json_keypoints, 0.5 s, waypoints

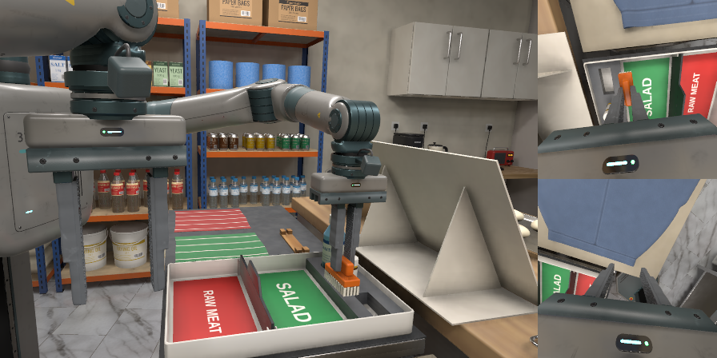R 450 -290 215, 0 1 -100, -82 -58 0, 61. L 681 46 117, -1 0 -100, -89 -46 1, 15. Base. Camera 654 -593 387, -17 97 -18, 98 18 3
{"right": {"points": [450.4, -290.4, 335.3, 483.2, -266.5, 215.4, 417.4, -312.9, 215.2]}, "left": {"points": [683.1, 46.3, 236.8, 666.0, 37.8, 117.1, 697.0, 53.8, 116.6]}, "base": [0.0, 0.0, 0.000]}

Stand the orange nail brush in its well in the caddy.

{"right": {"points": [450.3, -289.9, 335.5, 483.0, -266.0, 215.6, 417.3, -312.5, 215.4]}, "left": {"points": [741.5, 62.5, 222.4, 732.5, 58.0, 102.4, 750.9, 66.7, 102.4]}, "base": [-0.1, 0.2, 0.000]}
